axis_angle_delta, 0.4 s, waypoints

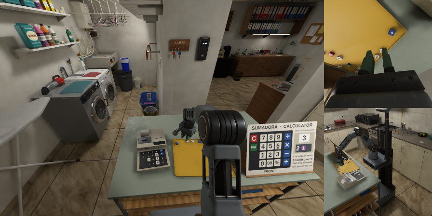R 524 -43 112, 0 1 -100, 77 64 0, 23. Base. Camera 27 159 702, 82 -7 -57, -9 -100 0

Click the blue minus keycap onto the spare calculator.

position: 2.3 -10.0 -4.1; rotation: 0.00 0.01 -1.00 32.4
base: 0.0 0.0 0.1
